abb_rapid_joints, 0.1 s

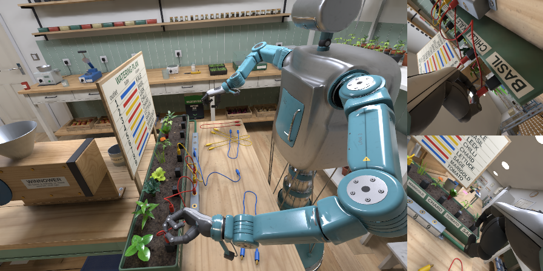R joints 104 85 -127 135 7 -49 89, 444 -332 176, 36 0 -93, 93 0 36, 12, tips 17 28 106, 18 66 108, 6 44 74. L joints 62 63 -97 83 -83 -38 80, 612 417 149, 91 41 -6, -41 91 -7, 0, tips 15 -39 106, 19 -53 109, 6 -45 63. Torso joints 379. Base. Camera 479 717 652, 1 -84 -54, -100 3 -7
T_ROB_R: MoveAbsJ [104.0,84.7,-126.5,135.1,6.8,-49.4,88.6], vmax, fine, tool0;
T_ROB_R: g_MoveTo 12.1;
T_ROB_R: Set_thumb [17.4,27.6,106.5];
T_ROB_R: Set_index [17.7,65.9,108.0];
T_ROB_R: Set_middle [6.2,43.6,74.2];
T_ROB_L: MoveAbsJ [62.3,63.4,-97.2,82.7,-83.2,-38.3,80.3], vmax, fine, tool0;
T_ROB_L: g_MoveTo 0.0;
T_ROB_L: Set_thumb [15.4,-39.1,106.4];
T_ROB_L: Set_index [18.7,-53.5,109.0];
T_ROB_L: Set_middle [6.2,-45.1,62.7];
Set_torso [379.2];
Set_base [0.0,0.0,0.0];

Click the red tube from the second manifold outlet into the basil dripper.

T_ROB_R: MoveAbsJ [104.0,84.3,-126.5,135.0,6.9,-49.5,88.7], vmax, fine, tool0;
T_ROB_R: g_MoveTo 12.4;
T_ROB_R: Set_thumb [17.0,26.8,107.0];
T_ROB_R: Set_index [17.6,66.0,108.1];
T_ROB_R: Set_middle [6.2,43.6,74.3];
T_ROB_L: MoveAbsJ [61.3,62.4,-97.5,81.1,-84.0,-39.0,81.3], vmax, fine, tool0;
T_ROB_L: g_MoveTo 0.1;
T_ROB_L: Set_thumb [21.5,-63.0,88.4];
T_ROB_L: Set_index [24.7,-29.4,89.0];
T_ROB_L: Set_middle [6.1,-44.8,63.4];
Set_base [0.1,0.0,0.0];
